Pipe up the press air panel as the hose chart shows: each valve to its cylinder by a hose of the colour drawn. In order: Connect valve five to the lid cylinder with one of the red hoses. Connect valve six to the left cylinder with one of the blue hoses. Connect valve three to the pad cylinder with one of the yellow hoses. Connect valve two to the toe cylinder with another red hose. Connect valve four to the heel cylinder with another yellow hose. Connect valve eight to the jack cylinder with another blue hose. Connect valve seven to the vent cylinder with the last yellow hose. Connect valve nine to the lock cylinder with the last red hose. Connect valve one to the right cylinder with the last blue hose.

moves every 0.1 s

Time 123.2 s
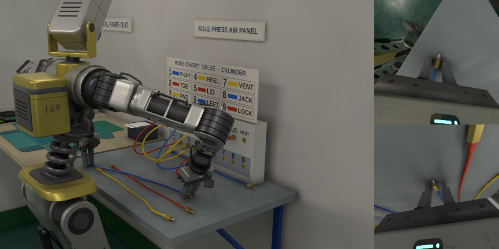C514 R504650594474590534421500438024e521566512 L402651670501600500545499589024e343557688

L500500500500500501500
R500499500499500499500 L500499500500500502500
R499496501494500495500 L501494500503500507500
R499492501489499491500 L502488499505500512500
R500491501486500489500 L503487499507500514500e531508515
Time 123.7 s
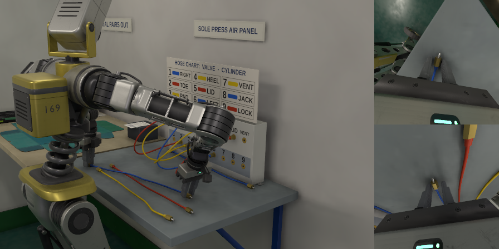C514 R504648595480594526422500438024e522565516 L402649670492600504545500589024e348559690

R499493501486500489500e509495528 L502490499507500515500e536510514
R499495502486500489500 L502492499508500516500
R500495502486500488500 L502493498507500516500
R499496501486500488500 L503493499508500515500
R499496501486500489500 L503494499508500515500
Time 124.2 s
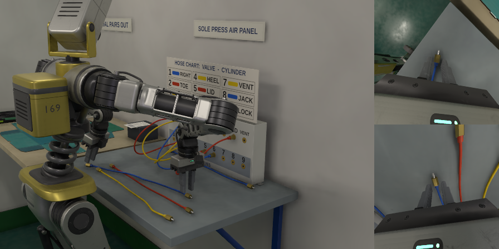C514 R504645595500600500421500438024e526564532 L403644669465592518545500589024e367565696

R499497501486500489500 L502494499507500516500
R499496501486500489500 L502495499507500515500
R499496501486500488500 L502497499504500509500
R499497501486500488500
R499497501486500489500
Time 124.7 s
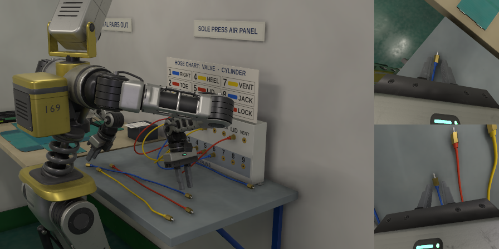C514 R503643596520595475421500438024e525565552 L404642669448581526545500589024e381570697

R499497501486500489500
R499497501486500489500
R499497501488500490500
R499498501492500494500
hold
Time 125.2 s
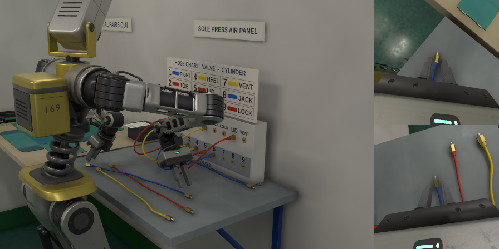C514 R503642597536582455421500438024e520567567 L404642669448581526545500589024e381570697

R500500500499500499500
hold
hold
hold
R502510498500499500500 L497509502501499501500
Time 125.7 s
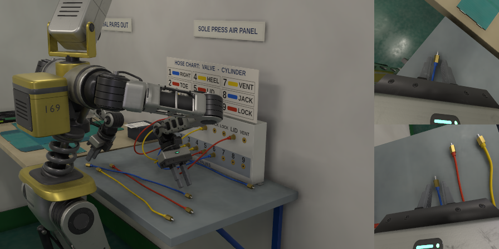C514 R503642597536581454421500438024e520567568 L404642669448581526545500589024e381570697

R505520496 L495519504
R505522496500499501500 L495521504
R504516497 L496515502
R502509498 L498508501
hold
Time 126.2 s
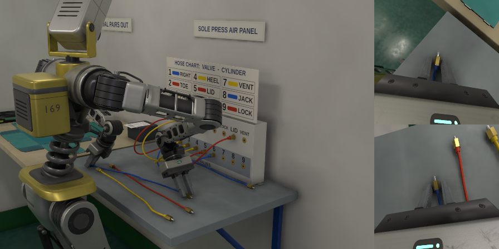C514 R505650595536581454422500437024e519571567 L402650670447581526544500590024e381573696

L500501501
R500501500500500500476 L500501501500500500476
hold
hold
hold
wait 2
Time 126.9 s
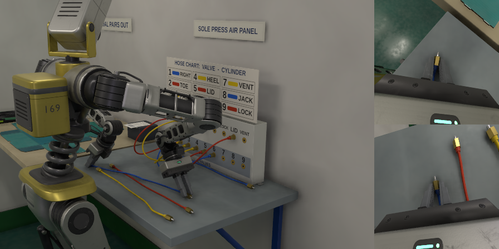C514 R505650595537581454422500437015e519571567 L402650670447581526544500590015e381573696

R500492500500498500500 L501491500500502499500
R500481500502496500500 L502480500500504499500
R502468503504492501500 L505472499499508498500
R504461504506489502500 L510469498497511498500e501483505
R508461507508486503500 L517469496497515498500e509482506
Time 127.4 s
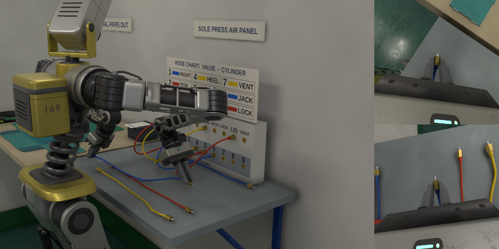C514 R506636596541585466431504427015e523563563 L405638670453583531556501583015e380567697

R512466509509484504500 L523471495497517498500e521479505
R516474510509484504500 L527475494498518498500e530476504
R518480511509484503500 L530478493498519498500e533476502
R519486512509484502500 L533480493499519498500e536475499
R519491512509484502500 L535482493499519498500e536476496
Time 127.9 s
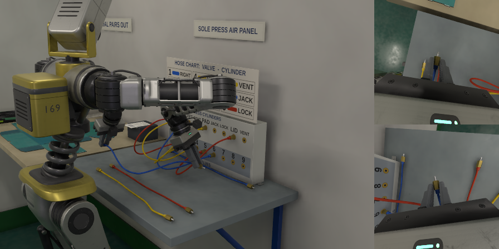C514 R515624602542590493455514412015e527551549 L421625666469586541581501559015e395555698

R520496511509485502500 L536484492499519498500
R520498511509485502500 L537485492499519498500
R519500512509485502500 L538485493500519498500e530480490
R518502512509485502500 L539486493500519498500e529476489
R518504511509485501500 L540487492500519499500
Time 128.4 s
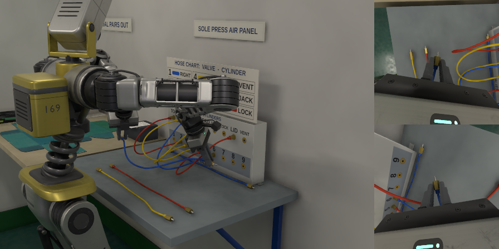C514 R525624608537591519480528406015e528550535 L441617661488587548596498527015e411545693

R517505512509485501500 L540489493500519499500
R516506512509486500500 L541489493501520498500
R515507512509487500500 L542489493501520498500
R514508511509487500500 L542490493501519499500
R513508511509487499500 L542491494501519499500
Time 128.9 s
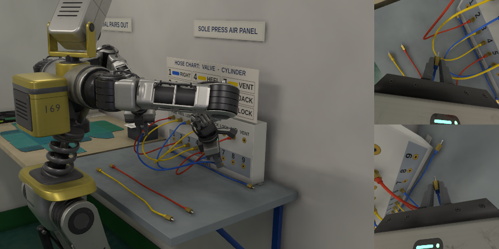C514 R534628614530586542504543410015e527552526 L463612657507586551600497492015e422540687

R511507512509487499500 L543492494501519499500
R509507512509488499500 L543492495501519499500
R508507512510488499500 L544493496502520499500
R506507512510489498500 L544493496502520499500e510502493
R503506512510490498500 L544495496502519499500e510503493
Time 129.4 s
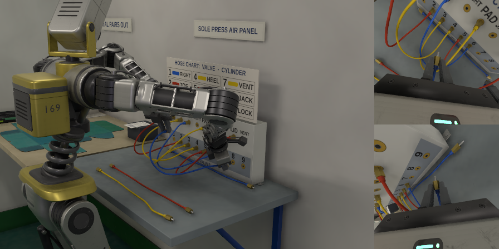C514 R538632620521576562524557422015e526555523 L486608654526584547590496457015e429538682

R501505513511490498500 L544496497502519499500
R499505514511491498500 L545497499503520499500
R497505515511492498500 L546498500503519499500
R494503517512493499500 L546502502503519500500
R493503518512494499500 L544505504503518500500
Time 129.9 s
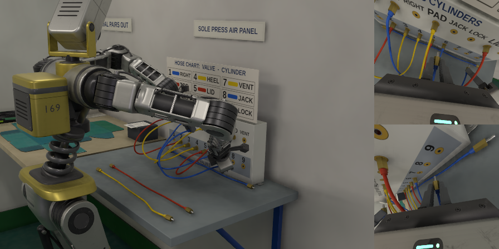C514 R536634628512560579537571440015e525563523 L510607654541582540570499429015e435539677

R495505519509495499500 L536509507503514499500
R499506518506497499500e497519509 L526510508502510499500
R503503514e499511509 L516508508
R505501508e501502508 L509503506
R504499504e501498505 L505500503
